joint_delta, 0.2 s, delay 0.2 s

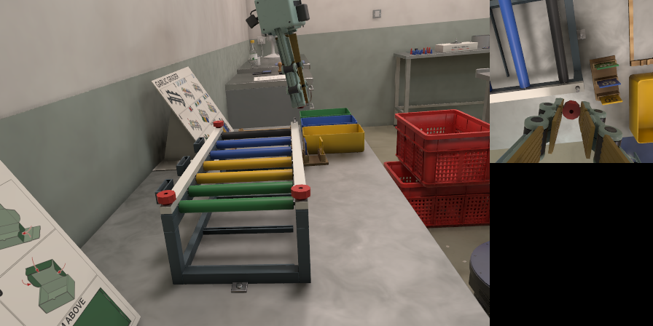R joints -19 55 72 7 62 -149, 882 333 207, -17 5 -98, -27 -96 -1, 26. Torso joints 235. Base. Camera 904 1300 372, 13 -94 -32, -99 -10 -9

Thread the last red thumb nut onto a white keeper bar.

R497515487467508337474 B500500500
